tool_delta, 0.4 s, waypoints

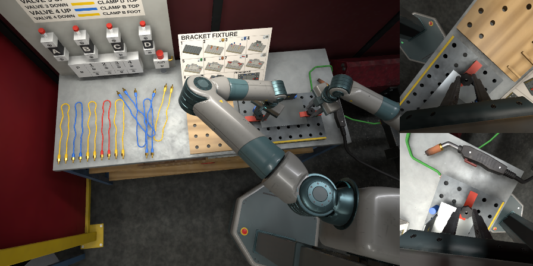R 545 1128 457, 0 100 0, 36 0 -93, 36. L 297 1128 432, 0 100 0, -82 0 57, 35. Base. Camera 1199, 1 96 29, 100 -2 0

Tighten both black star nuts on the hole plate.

R501500501500500406511 L500501500500500406512 B500500500
